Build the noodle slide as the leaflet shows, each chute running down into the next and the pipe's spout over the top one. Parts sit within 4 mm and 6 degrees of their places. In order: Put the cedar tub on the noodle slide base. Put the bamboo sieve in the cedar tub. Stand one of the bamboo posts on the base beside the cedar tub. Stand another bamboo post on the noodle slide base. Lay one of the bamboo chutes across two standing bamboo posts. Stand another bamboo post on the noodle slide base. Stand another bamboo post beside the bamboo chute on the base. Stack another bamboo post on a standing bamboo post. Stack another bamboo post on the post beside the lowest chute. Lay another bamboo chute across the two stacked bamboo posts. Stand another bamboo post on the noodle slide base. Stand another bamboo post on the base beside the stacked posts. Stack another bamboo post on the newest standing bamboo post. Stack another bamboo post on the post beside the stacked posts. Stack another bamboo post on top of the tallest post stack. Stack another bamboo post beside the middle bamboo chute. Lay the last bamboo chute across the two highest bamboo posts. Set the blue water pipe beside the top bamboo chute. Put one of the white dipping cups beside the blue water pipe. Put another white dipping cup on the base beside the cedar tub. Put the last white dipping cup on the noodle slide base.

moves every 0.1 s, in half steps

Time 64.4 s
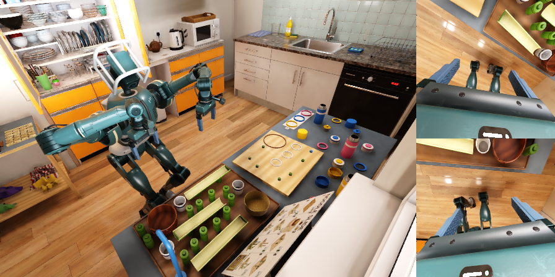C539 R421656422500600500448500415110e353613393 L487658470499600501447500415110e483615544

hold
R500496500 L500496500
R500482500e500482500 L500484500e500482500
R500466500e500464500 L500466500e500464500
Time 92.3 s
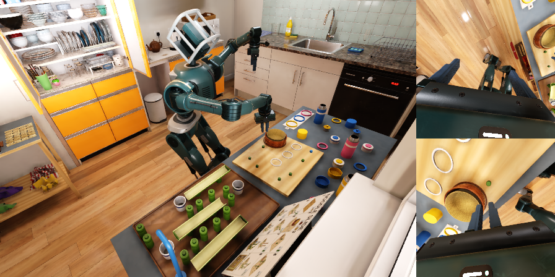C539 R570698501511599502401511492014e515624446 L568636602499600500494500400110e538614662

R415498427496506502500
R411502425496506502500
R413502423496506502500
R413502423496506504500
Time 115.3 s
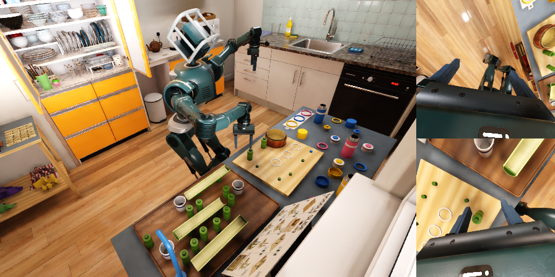C539 R533694461496595468401500512066e487627423 L568635602499600500494500400110e538614662

R476504484504540500500
R476506486502540500500
R476506486502540500500
R476504486502538498500
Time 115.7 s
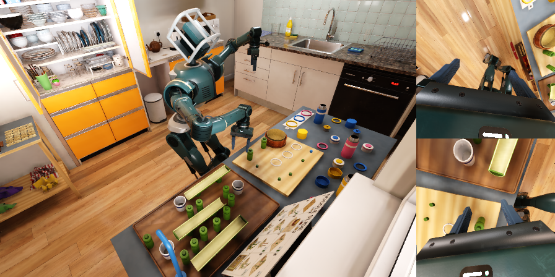C539 R528695458488595473409500541066e483629421 L568636603499600500494500400110e538614662

R476504486504540498500
R476506486504540498500
R476506486502540498500
R476504486502538498500
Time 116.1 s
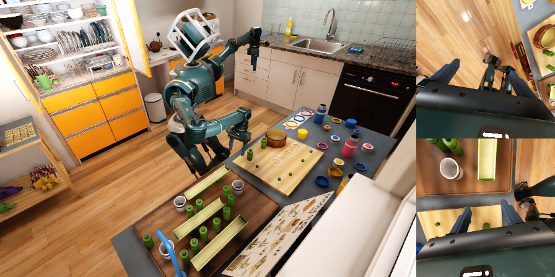C539 R523696455483596479424501565066e477630418 L568636602499600500494500400110e538614662

R478504486502538498500
R478504486502538498500
R478506488502540498500
R476506488502540498500
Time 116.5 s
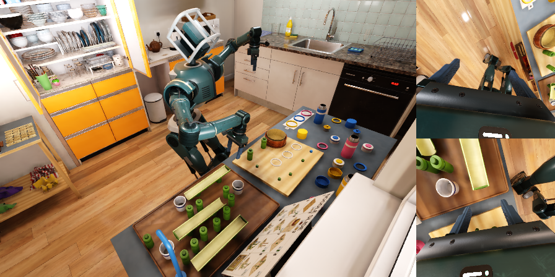C539 R519697452479597486446500584066e471631417 L568636602499600500494500400110e538614662

R478504486502540498500
R478504486502538496500
R478504486502538496500
R478506486502540498500
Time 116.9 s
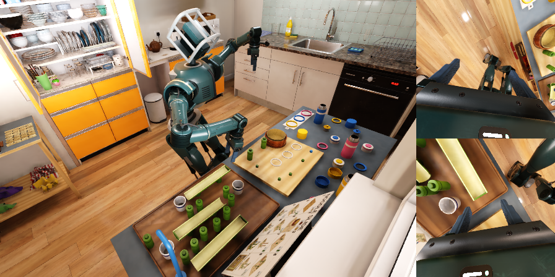C539 R514698449479597494472500596066e463632415 L568636602499600500494500400110e538614662

R478506486500540498500
R478504486500540498500
R480504486500538496500
R480504486500538496500
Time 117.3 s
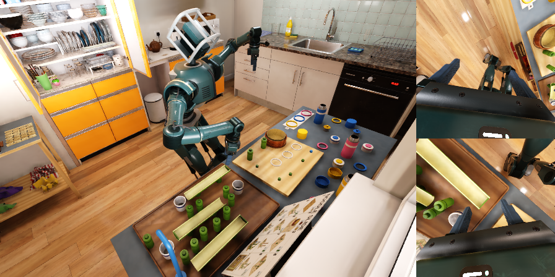C539 R510699446480598500500500600066e455632415 L568636602499600500494500400110e538614662

R480504486500538496500
R480504486500540496500
R480506486500540498500
R480506486500540498500
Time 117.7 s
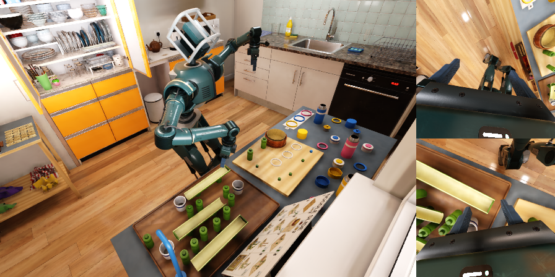C539 R505700443483598505529500596066e446632415 L568636602499600500494500400110e538614662

R480506486498540498500
R478504484498538498500
R480504484498538496500
R480504486498540496500
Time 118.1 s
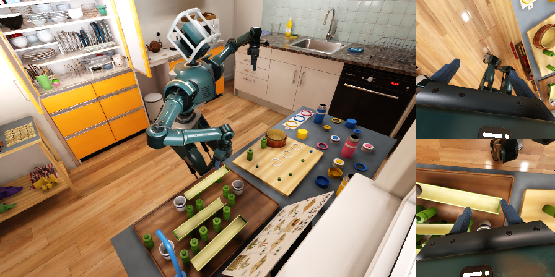C539 R501701440487599508555500584066e438631416 L568636602499600500494500400110e538614662

R480504486498540498500
R480504484498540498500
R480506484498538498500
R480506484498538498500
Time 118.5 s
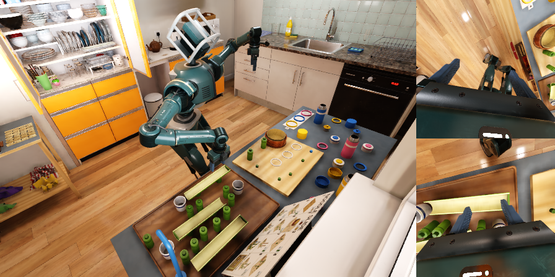C539 R497702437491599510576500565066e430630418 L568636602499600500494500400110e538614662

R480504484498540498500
R480504484498540498500
R480504484498538498500e468500514
R480504484496538500500e470502514
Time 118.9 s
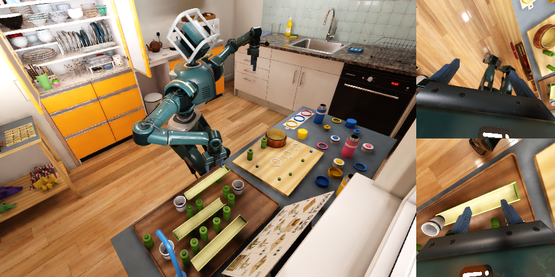C539 R493703433496599510592500540066e423629420 L568636603499600500494500400110e538614662

R480504484496540500500e472500514
R480504482496540498500e470498514
R478506482498540498500e470498516 Le502502500
R478506482498540500500e474496512
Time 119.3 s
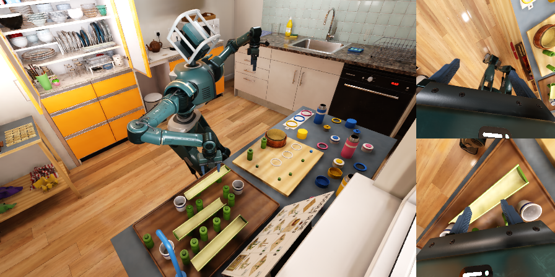C539 R488704429499600509599500512066e417629423 L568635602499600500494500400110e538615662

R480504482498538500500e476496512
R480506484496538500500e476498512
R480504484496540500500e478500512
R478504484496540502500e480498514
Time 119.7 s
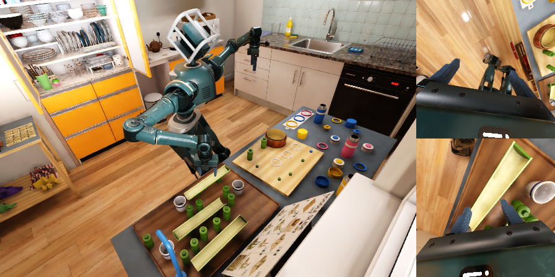C539 R484705426501600506599500483066e412629426 L568636602499600500494500400110e538615662

R478504482498540502500e480496512
R478504482498538500500e480498514
R478506482496538500500e482498514
R478506484496540502500e482498512
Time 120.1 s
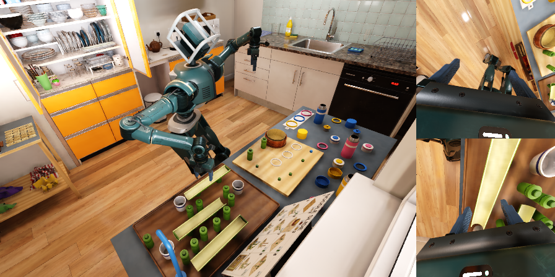C539 R480706422502600504591500459066e407628429 L568636602499600500494500400110e538615662

R478504484498540502500e488502510
R478504482498540502500
R478508482498538502500
R478514484498538502500
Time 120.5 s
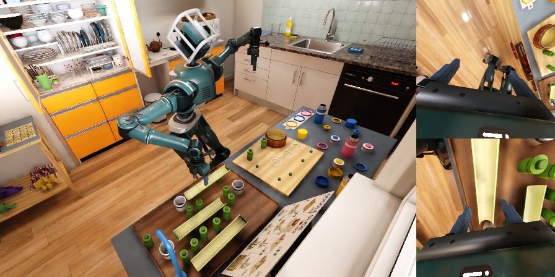C539 R475707418501600501573500432066e404628431 L568636602499600500494500400110e538615662

R480520484498536502500
R484530488498530502500
R488538492498520502500
R494526496500510502500
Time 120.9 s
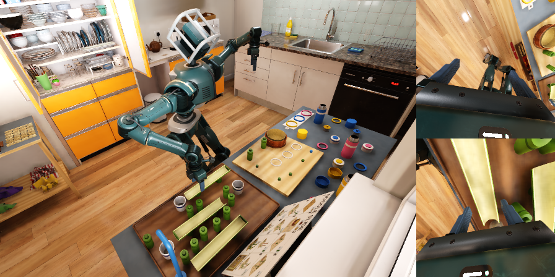C539 R472714416500600500559500419066e404627431 L568636602499600500494500400110e538615662

R498510498
R500500500500500500500
hold
R500502500
R500516500500498500500
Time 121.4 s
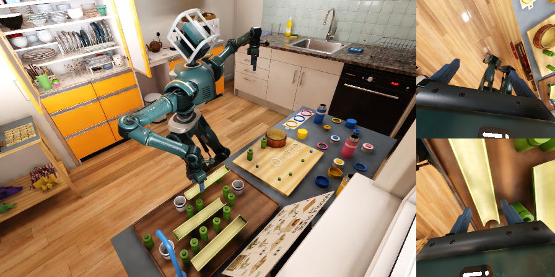C539 R472714416500600500559500419066e405627431 L568636602499600500494500400110e538615662

R500528500500496500500
R500532498
R500526498
R500518500
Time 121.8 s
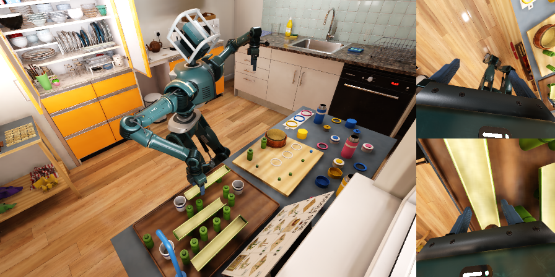C539 R471720416500600500560500420066e407628429 L568636602499600500494500400110e538615662

R500512500
hold
hold
hold
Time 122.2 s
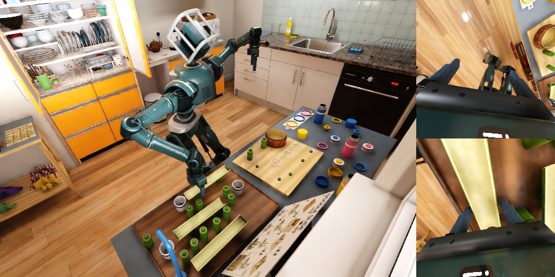C539 R471722416500600500560500420066e408628428 L568636602499600500494500400110e538615662

R500500500500500500476
hold
hold
hold
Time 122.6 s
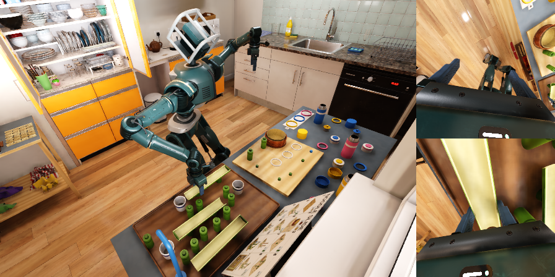C539 R471722416500600500560500420049e408628428 L568636602499600500494500400110e538615662

hold
hold
hold
R500500500500500500504
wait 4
R500474500
R500448500e476502518
R504422504500496500500e470502524
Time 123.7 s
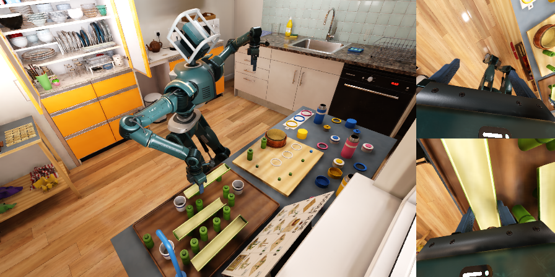C539 R471717416500600500560500420049e406628430 L568636602499600500494500400110e538615662

R510414510500490500500
R522426518500480500500
R532448526500470500500
R540470530500462500500
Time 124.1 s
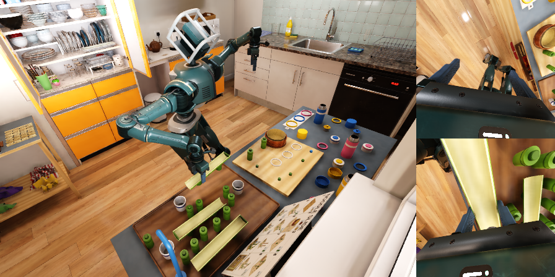C539 R476702419500600500570500429049e404628432 L568636602499600500494500400110e538615662

R542484533500460500500
R542492533502460500500
R542492533502460498500
R542494533500460498500
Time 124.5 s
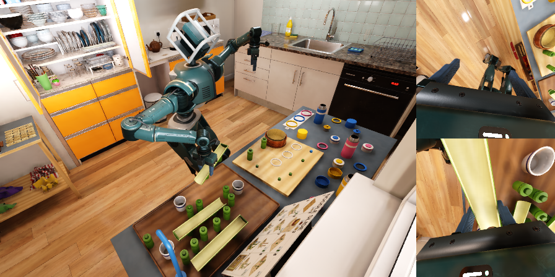C539 R483699425500600500586500449049e411628427 L568636602499600500494500400110e538615662

R542494535500462500500
R544494533500462500500
R544492533502460500500
R542492533502460500500
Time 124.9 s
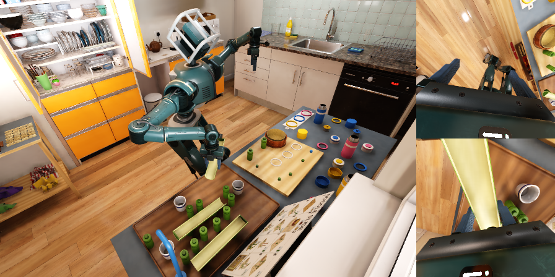C539 R493698433500600500598500479049e420629422 L568636602499600500494500400110e538615662

R542494533500460500500
R542494535500460498500
R542492535500462498500
R542492533500462500500
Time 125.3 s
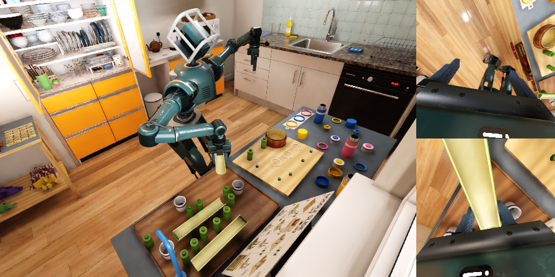C539 R502696440500600500600500508049e431630418 L568636602499600500494500400110e538615662

R542494533500460500500
R542494533502460500500
R542492533502462500500e558496489
R542492533500462500500
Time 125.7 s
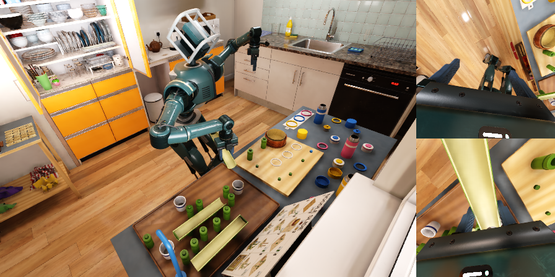C539 R510695446500600501594500533049e443631415 L568636602499600500494500400110e538615662

R542492533500460500500
R542494533500460500500
R542494533500460500500
R542492533500462500500
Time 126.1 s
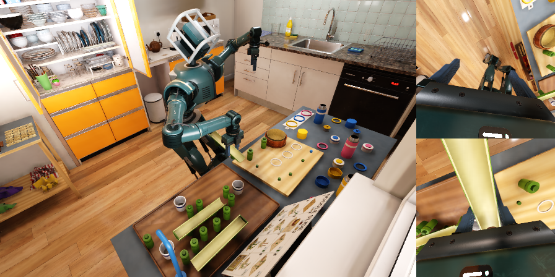C539 R520694454500600500579500562049e456631415 L568636602499600500494500400110e538615662

R542492533500462500500
R544492533500460498500
R542494533502460498500
R542492533502462500500
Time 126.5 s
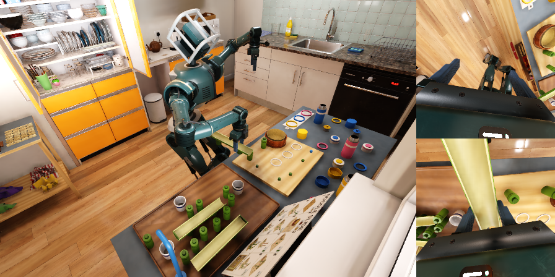C539 R529692461500600500558500582049e468631416 L568636602499600500494500400110e538615662

R542492535500462500500
R542492535500460500500e558492517
R542494533500460500500e556490519
R542494533500460500500
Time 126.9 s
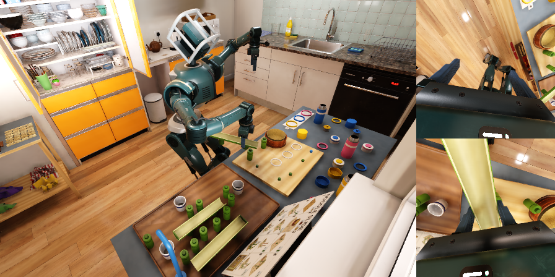C539 R537691468500600500532500595049e480629419 L568636602499600500494500400110e538615662

R542492533500460500500
R542492533500462500500
R542492533500462500500
R542494533500460500500
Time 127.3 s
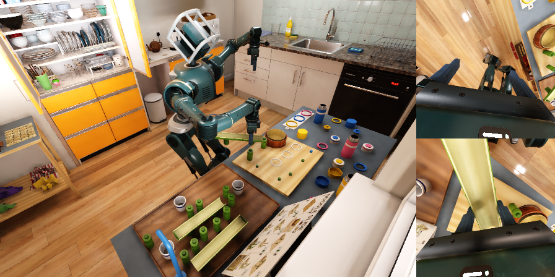C539 R546690475500600500504500600049e490629424 L568636602499600500494500400110e538615662

R542494533500460500500
R542492533500460500500
R542492533500462500500
R542492535500462500500
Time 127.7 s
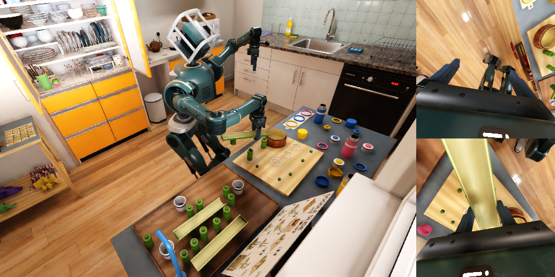C539 R554689480500600500478500598049e500629430 L568636602499600500494500400110e538615662

R542494535502460500500
R542494533502460498500
R542496533500460498500
R540504532498462500500
